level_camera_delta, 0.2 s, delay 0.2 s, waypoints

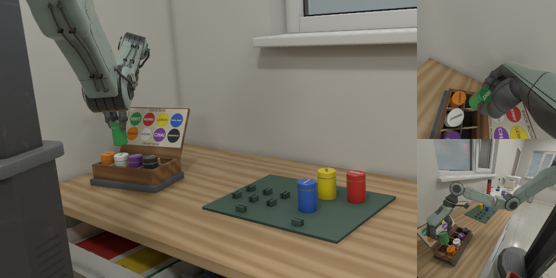R -306 294 1539, 0 100 -1, -58 1 81, 37, tips 20 27 149, 31 84 150, 7 83 150, -14 52 68. Base. Camera 1274, -2 23 97, 100 8 0

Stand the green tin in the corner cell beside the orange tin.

R490505510501499501486t501515497i499492499m500493498r500500500 B500500499
